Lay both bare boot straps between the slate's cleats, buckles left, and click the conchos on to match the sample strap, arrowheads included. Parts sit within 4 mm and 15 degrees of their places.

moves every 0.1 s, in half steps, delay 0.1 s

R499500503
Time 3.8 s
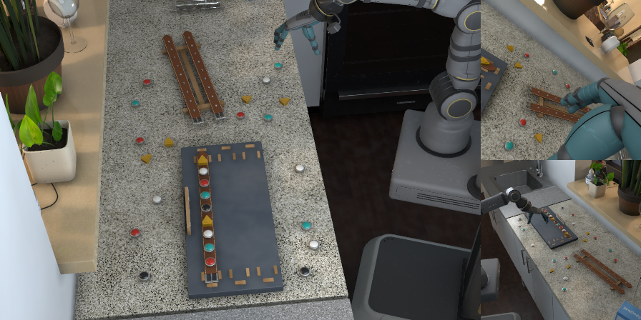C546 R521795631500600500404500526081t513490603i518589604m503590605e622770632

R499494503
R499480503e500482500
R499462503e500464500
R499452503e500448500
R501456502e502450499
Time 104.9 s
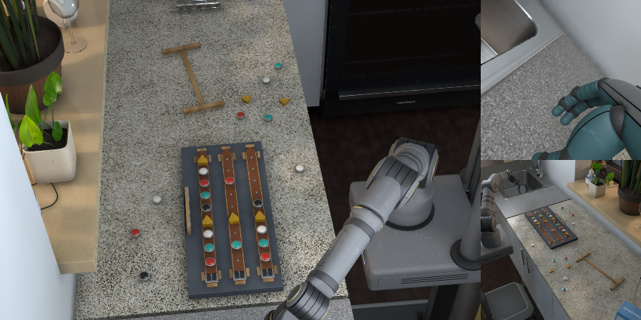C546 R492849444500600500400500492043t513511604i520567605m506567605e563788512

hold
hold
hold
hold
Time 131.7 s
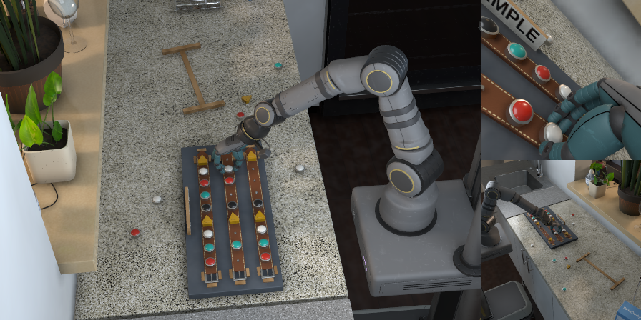C546 R477859591500600501400500508020t512523604i520555605m505556605e564766573

Rt500498500i500502500m500502500
Rt500498500i500503500m500502500
R500500500t500495500i500505500m500505500
Ri500505500
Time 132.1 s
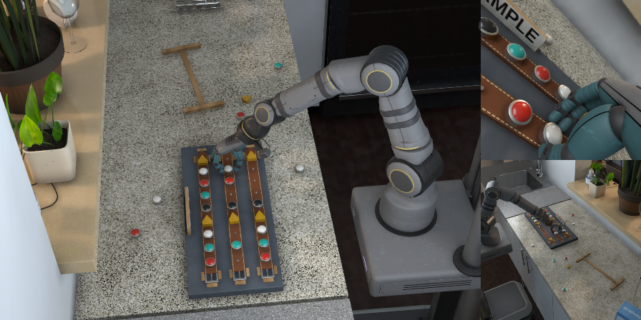C546 R477859591500600501400500508025t512521604i520558605m505558605e564766573

R501496502t501497500i500503500m500502500
R500480509500498500500t501496500i500503500m500503500
R502468523500494500500t501496500i500503500m500503500
R506462552500486500500t500496500i500503500m500504500
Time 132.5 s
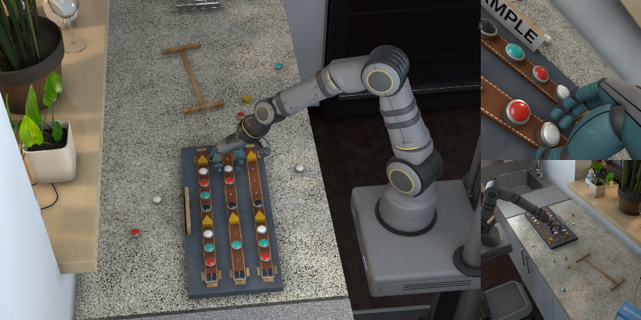C546 R477857592500600501400500507034t513516604i520563605m505563605e564766573

R509468584500478500500t500497500i500503500
R512484611500472500500t500497500i500503500m500503500
R514500625500468500500
R515514631500466500500m500501500
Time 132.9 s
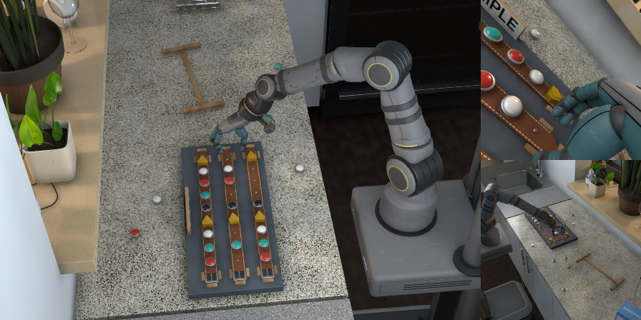C546 R478853603500600501400500496041t513513604i520566605m505566605e566767578

R515520631500466500500
R515522631500466500500
R516520629500468500500
R516520624500470500500
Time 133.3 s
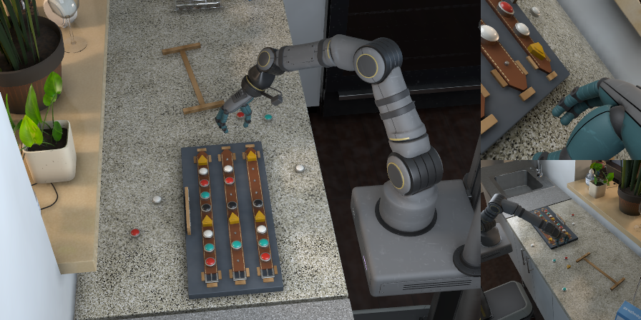C546 R481856629500600500404500473043t513512604i520567605m505567605e563776594

R514518610500472500500
R510518585502478499500
R505514555502486499500
R502508528
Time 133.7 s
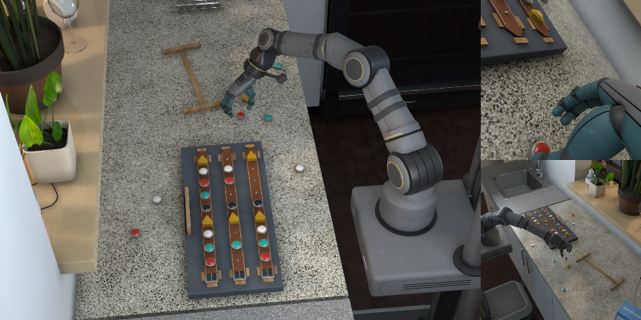C546 R484859647500600500409500458043t513512604i520567605m505567605e560790606

hold
hold
hold
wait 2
R499498498
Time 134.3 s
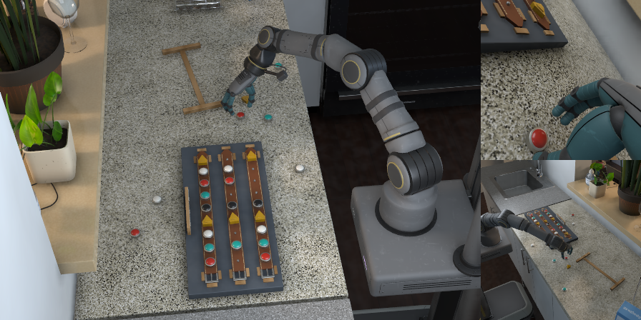C546 R484860649500600501410500457043t513512604i520567605m505567605e558794608

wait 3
R499512498498498501500
R499522498t500502500i500497500m500497500
R499530498t500504500i500498500m500498500
R499528498t500502500i500498500m500498500
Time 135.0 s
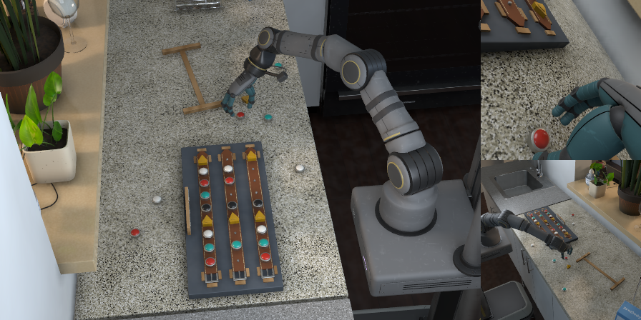C546 R484861649500600500410500456042t513512604i520567605m505567605e558795608

R499522498t500507500i500494500m500494500
R500516500t500511500i500488500m500488500
Rt500511500i500488500m500488500
Rt500505500i500497500m500498500
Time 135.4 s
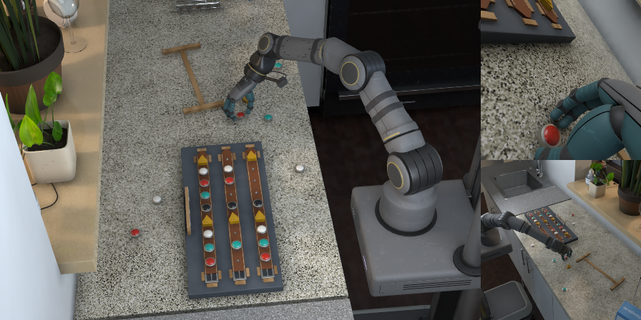C546 R484866649500600500410500456028t513519604i520560605m505560605e558796609

Rt500504499i499498499m500499499
Rt501509497i499496498m500496498
Rt501512496i499494498m500494497
R498500496
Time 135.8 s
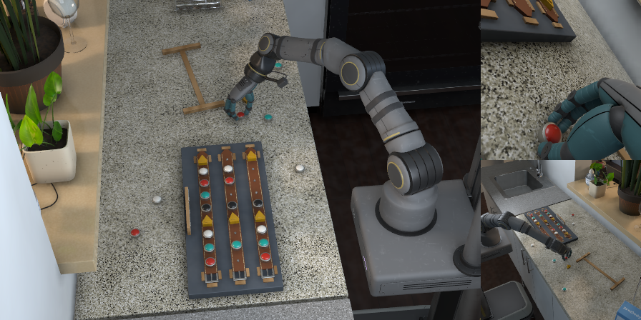C546 R484866649500600500410500456020t513523604i520555605m505555605e558796609

R500492489t501512497i499494499m500494498
R502480479500498500500
R507470451500496500500
R511466423500494500500
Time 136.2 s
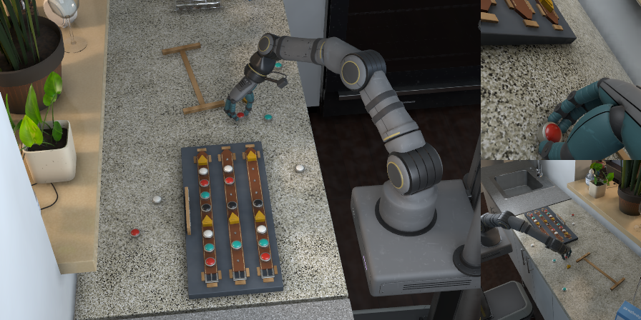C546 R484865648500600500410500456018t513524604i520555605m505555605e559795609

R514464395500492500500
R516462383500492500500e538424448
R518462378499490498500
R517462376499490498500
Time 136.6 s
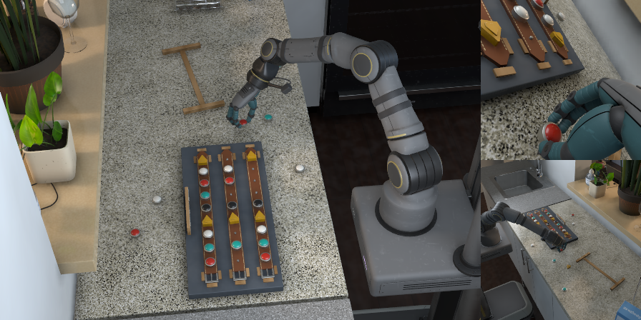C546 R486859632499600500412500453018t513524604i520555605m505555605e564782601

R518468374497490499500
R518478374497490499500
R520490373497490499500
R518498374500490500500
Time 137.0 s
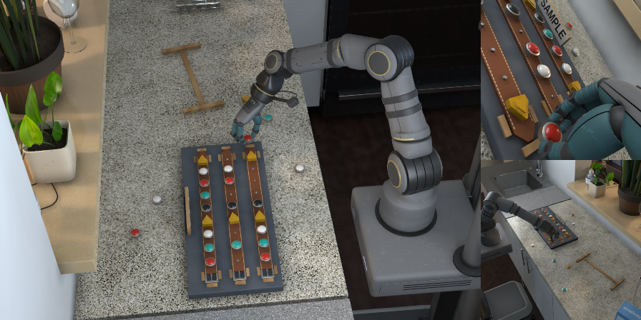C546 R489853611500600500415500448018t513524604i520555605m505555605e570771590

R517508381500490500500
R515514392500490500500
R511520418
R507520447
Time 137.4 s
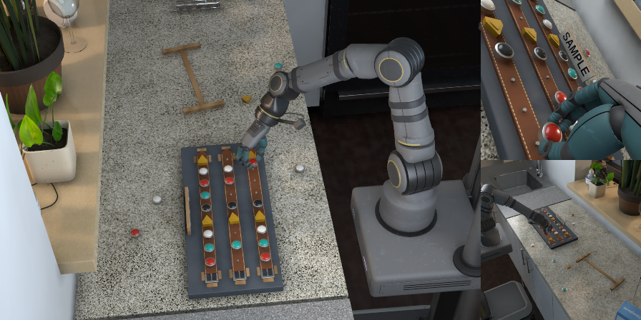C546 R493854590499600501418500443018t513524604i520555605m505555605e573765579

R503514472497498499500
hold
hold
hold
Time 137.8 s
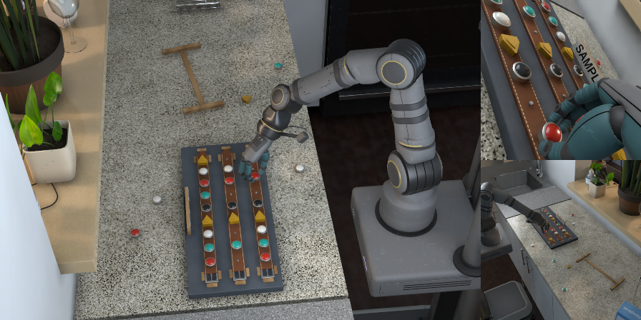C546 R494857582500600500419500442018t513524604i520555605m505555605e573765577

Rt500511497
hold
hold
hold
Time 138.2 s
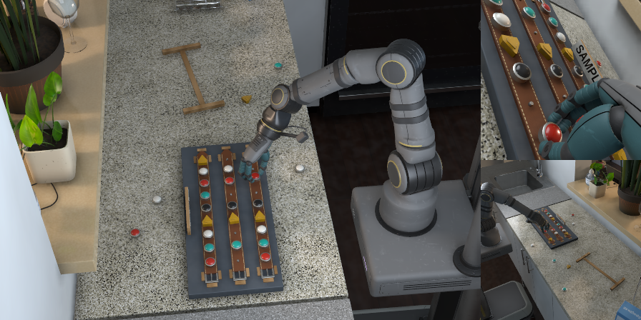C546 R494857582500600500419500441018t513524604i520555605m505555605e573765577

R499500503
hold
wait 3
R497506499502500499500
R497510497
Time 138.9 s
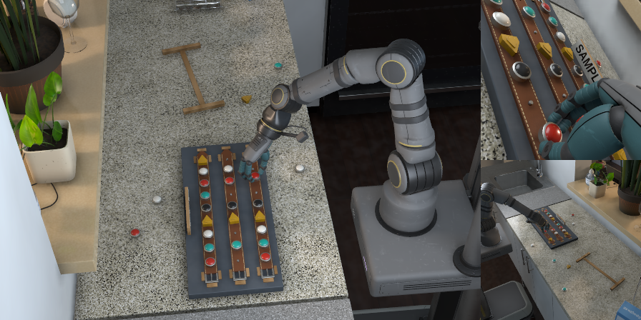C546 R494857583500600499419500441018t513524604i520555605m505555605e573765577

R497512497
R497510499
R500510500
R501508502
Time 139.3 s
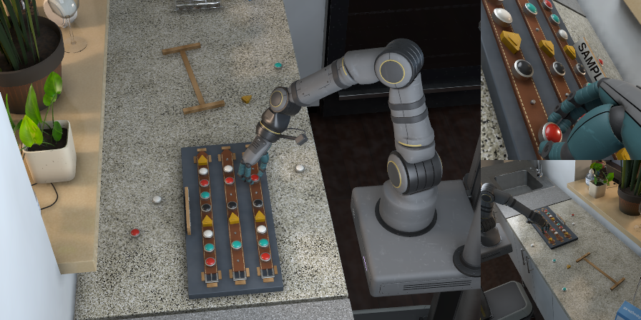C546 R493858582500600500419500441018t513524604i520555605m505555605e572765578

hold
R498502501
hold
hold
Rt500508498i500495499m500496499
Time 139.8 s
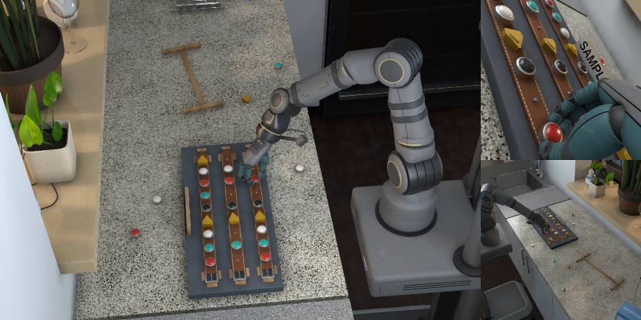C546 R493859582500600500419500441018t512524604i520555605m505555605e572766579

R500500500t500503500i500498500m500499500
Rt500499500i500501500m500501500
Rt500499500i499502500m500501500
R498500501t500498500i499502500m500502500
Rt500498500i500503500m500502500
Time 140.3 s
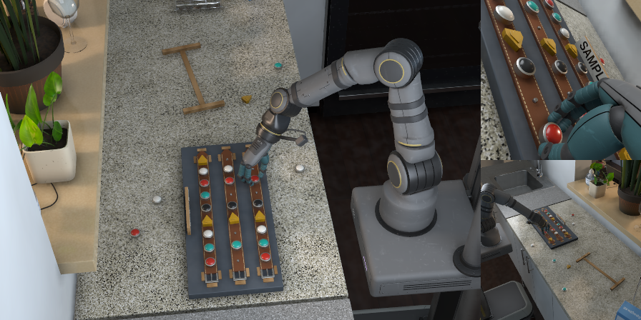C546 R493859582500600500419500441021t512522604i520556606m505556605e572766579

Rt500495500i500506500m500505500
Rm500505500
R501496502t500498500i500502500m500502500
R501482506500502500500t501497500i500503500m500503500
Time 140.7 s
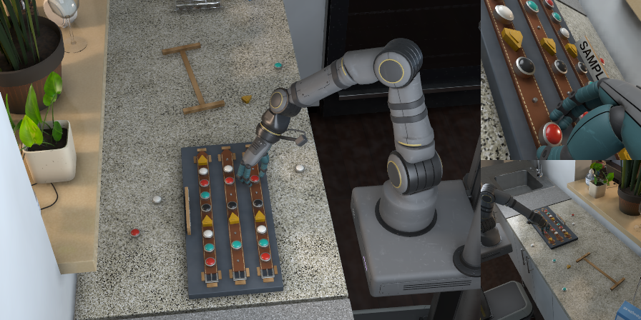C546 R493859582500600500419500441030t512518604i520561606m506561605e572766579

R502468519500508500500t501497500m500503500
R505462546500518500500t500496500i500503500m500504500
R510470577500530500500
R515482603500538500500t500496500i500503500m500503500
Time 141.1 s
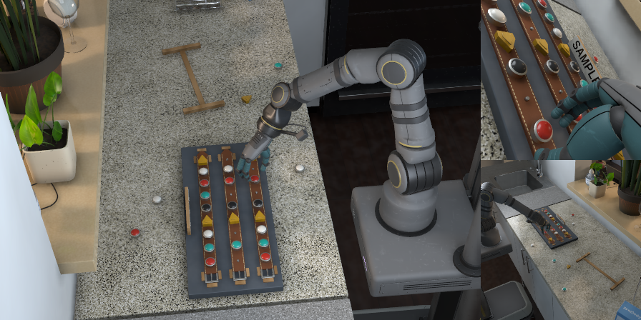C546 R494855585500600500417500445037t513515604i520564606m506564605e573764576

R516492618500544500500
R518498623500546500500
R516502624500546500500
R518504623500546500500
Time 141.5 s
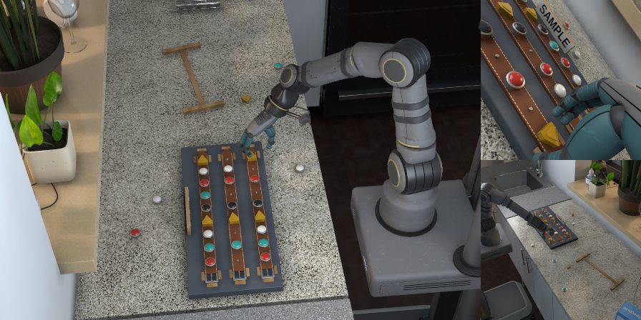C546 R497853604500600500406500467043t513512604i520567606m506567605e575765578

R518506623502546499500
R518508623502548499500
R518508623503548501500
R516508624501546502500
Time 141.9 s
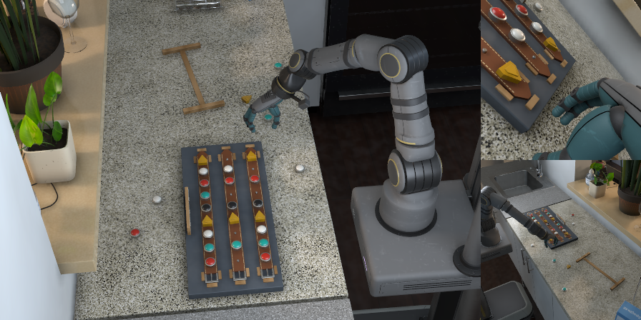C546 R500854626500600500400500494043t513511604i520567606m506567605e575767584

R517508626501546502500
R518510623502546499500
R518510623502548499500
R517508622502546499500
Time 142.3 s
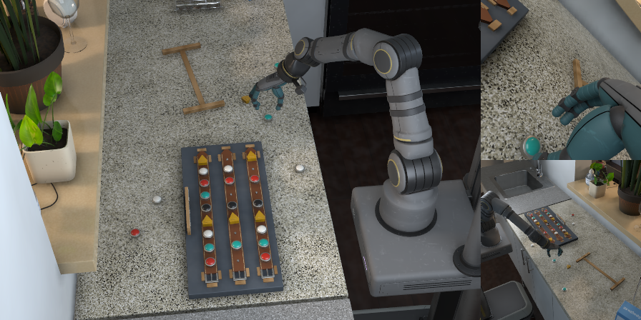C546 R503855648500600500402500522043t513511604i520567606m506567605e573771591

R515508622502546499500
R516508624502546499500
R515508622503548501500
R515508622503548501500
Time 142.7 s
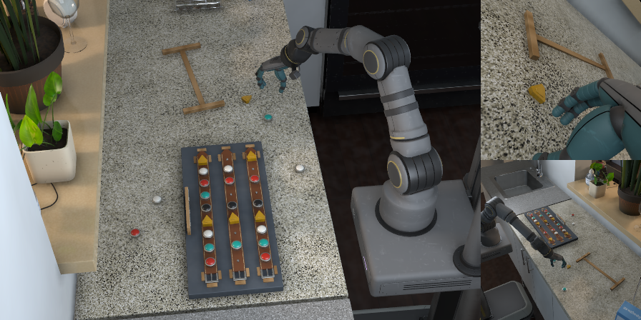C546 R506857669500600500412501548043t513511604i520567606m506567605e568778598

R515508621503546501500
R516508618502544499500
R513508608500540500500
R509508584502532499500
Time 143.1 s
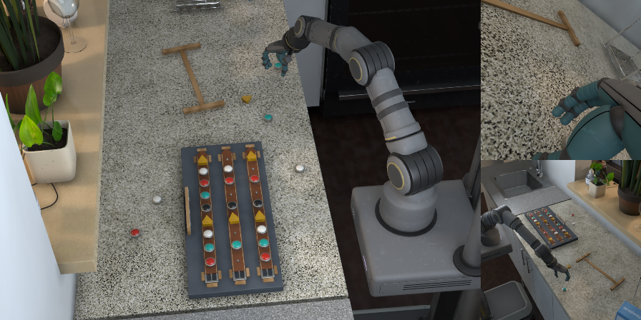C546 R509858691500600500429500570043t513511604i520567606m506567605e561789606

R505506555503522501500
R502504528503512501500
hold
hold
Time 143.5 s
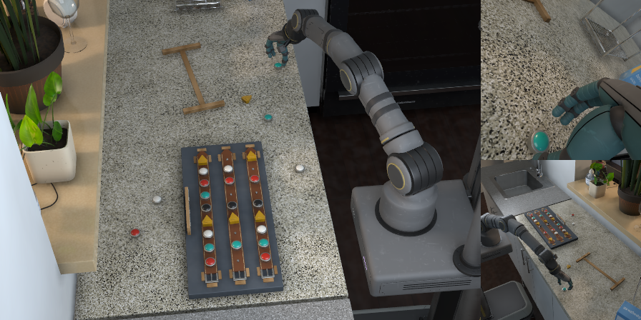C546 R511860702500600500440500580043t513511604i520567606m506567605e558800611

hold
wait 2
R501510497
R502522495500502500500t500503500i500497500m500497500
R502528495t500505500i500498500m500498500
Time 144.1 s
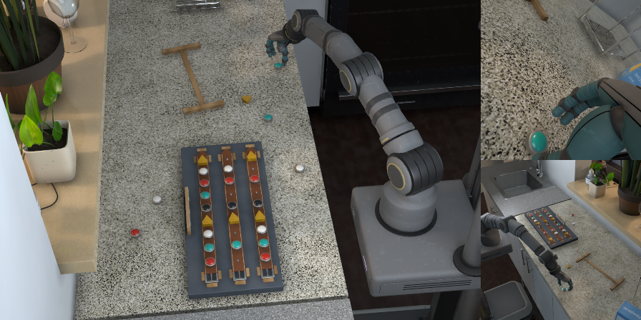C546 R511860703500600500441500581043t513511604i520567606m506567605e558800611

R498528496t500503500i500498500m500498500
R499520498t500507500i500493500m500494500
R500516500t500511500i500488500m500488500
R500508500t500511500i500487500m500488500
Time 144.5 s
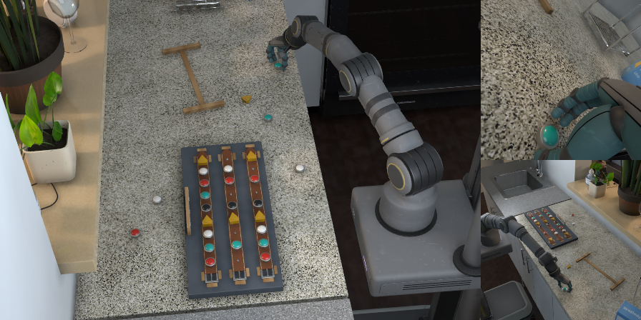C546 R511865702500600500442500582035t513516604i520563606m506564605e558801612

Rt500509500i500493499m500495500
Rt500500499i500497499
Rt501506498i499496498m500497498
Rt501510497i499494498m499494497
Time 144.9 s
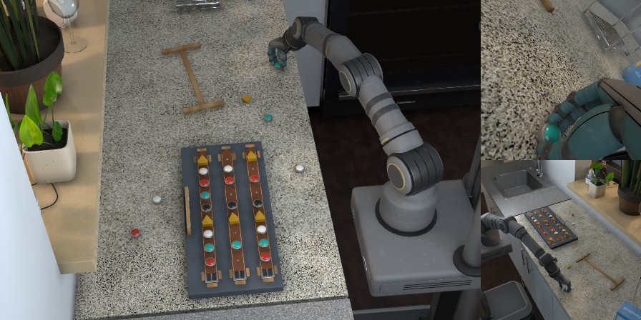C546 R511866702500600500442499582020t513523605i520555606m506556606e558801612

R498500496t501513496i499493498
R497492488500496500500t501513496m500494498
R493482475500492500500i499493498
R484476444500482500500
